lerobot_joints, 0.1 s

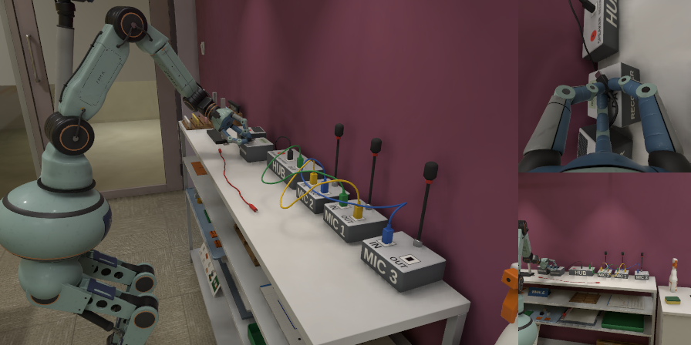R joints -21 17 116 -91 57 -41, 530 -4 79, 60 -63 -48, -31 37 -88, 10, tips 0 -8 143, 15 5 145, -14 3 144. Torso joints 156. Base. Camera 175 -1228 424, 29 89 -35, 95 -31 0
{"j1.pos": -21.4, "j2.pos": 17.3, "j3.pos": 115.7, "j4.pos": -91.3, "j5.pos": 57.3, "j6.pos": -41.1, "grip.pos": 7, "thumb_x.pos": 0.0, "thumb_y.pos": -8.0, "thumb_z.pos": 142.9, "index_x.pos": 15.2, "index_y.pos": 5.5, "index_z.pos": 144.9, "middle_x.pos": -13.7, "middle_y.pos": 3.2, "middle_z.pos": 144.5, "t1.pos": 156.2, "forward.pos": 0.0, "left.pos": 0.0, "turn_left.pos": 0.0}

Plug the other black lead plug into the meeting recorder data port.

{"j1.pos": -21.5, "j2.pos": 15.9, "j3.pos": 115.3, "j4.pos": -90.1, "j5.pos": 57.4, "j6.pos": -43.1, "grip.pos": 0, "thumb_x.pos": 0.0, "thumb_y.pos": -10.5, "thumb_z.pos": 144.4, "index_x.pos": 10.7, "index_y.pos": 5.9, "index_z.pos": 143.4, "middle_x.pos": -8.8, "middle_y.pos": 5.3, "middle_z.pos": 143.1, "t1.pos": 156.2, "forward.pos": 0.0, "left.pos": 0.1, "turn_left.pos": 0.0}
